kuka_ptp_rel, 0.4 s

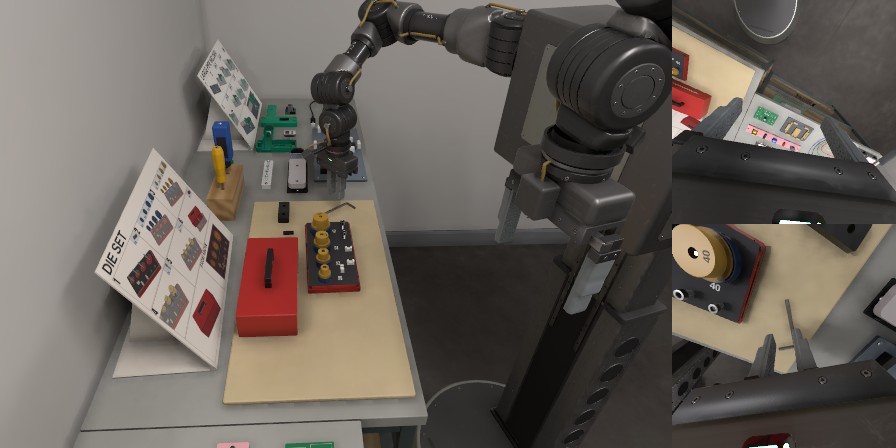R joints 86 74 -118 113 -60 -13 -79, 355 -490 79, 0 0 -100, 41 -91 0, 25. L joints 146 34 -121 136 -60 34 -172, 371 229 422, 0 0 -100, 0 100 0, 110. Torso joints 872. Base. Camera 713 523 755, -27 -76 -59, -95 32 2

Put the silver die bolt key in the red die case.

R: PTP_REL {A1 -2.85, A2 -0.27, A3 -0.48, A4 -3.16, A5 3.47, A6 0.14, A7 -1.86}
L: PTP_REL {A1 0.03, A2 0.05, A3 0.00, A4 0.06, A5 0.00, A6 -0.01, A7 0.02}
